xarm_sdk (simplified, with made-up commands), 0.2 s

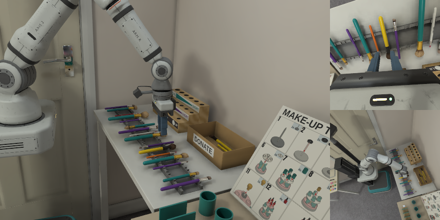R 546 -172 100, 4 -1 -100, 2 100 -1, 26. Camera 259 -1057 522, 29 89 -35, 95 -30 4
arm.set_servo_cartesian([546.0, -171.8, 99.9, -179.2, 2.3, 179.1])
arm.set_gripper_position(202)

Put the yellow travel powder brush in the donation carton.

arm.set_servo_cartesian([529.6, -166.6, 79.5, -179.6, 0.9, 185.7])
